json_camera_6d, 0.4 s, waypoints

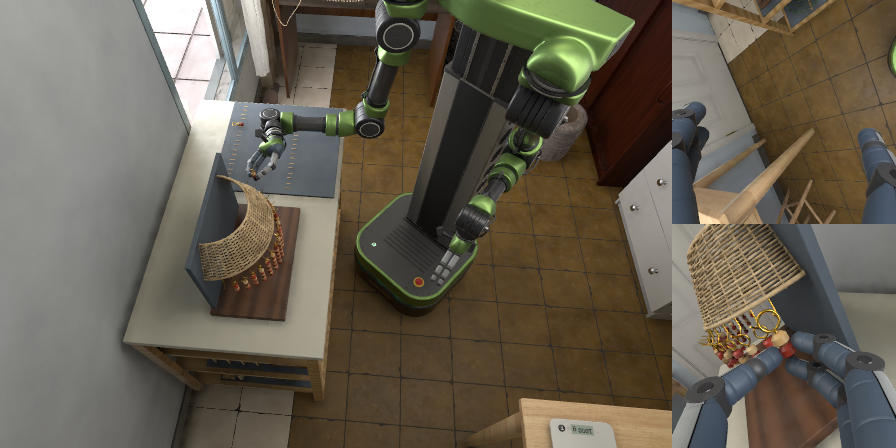R -254 -157 1452, -38 84 -38, -82 -12 56, 4, tips 0 -10 144, 12 15 147, -12 8 145. L 348 146 1442, -32 79 52, 51 -32 80, 126, tips 0 75 145, 12 -74 147, -12 -74 146. Base. Camera 1340, 0 -51 -86
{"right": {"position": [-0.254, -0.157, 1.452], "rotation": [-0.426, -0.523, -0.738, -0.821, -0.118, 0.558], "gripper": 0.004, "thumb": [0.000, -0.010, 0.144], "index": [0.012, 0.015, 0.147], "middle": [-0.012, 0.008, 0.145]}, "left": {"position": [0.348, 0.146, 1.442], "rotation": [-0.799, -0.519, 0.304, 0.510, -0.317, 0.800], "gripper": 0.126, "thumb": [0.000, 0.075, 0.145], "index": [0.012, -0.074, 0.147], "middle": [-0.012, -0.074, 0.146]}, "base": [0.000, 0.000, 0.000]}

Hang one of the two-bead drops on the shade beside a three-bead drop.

{"right": {"position": [-0.256, -0.147, 1.449], "rotation": [-0.427, -0.523, -0.738, -0.822, -0.116, 0.557], "gripper": 0.000, "thumb": [0.000, -0.007, 0.143], "index": [0.012, 0.010, 0.146], "middle": [-0.012, 0.008, 0.145]}, "left": {"position": [0.348, 0.146, 1.443], "rotation": [-0.799, -0.519, 0.304, 0.510, -0.317, 0.800], "gripper": 0.126, "thumb": [0.000, 0.075, 0.145], "index": [0.012, -0.074, 0.147], "middle": [-0.012, -0.074, 0.147]}, "base": [0.000, 0.000, 0.001]}
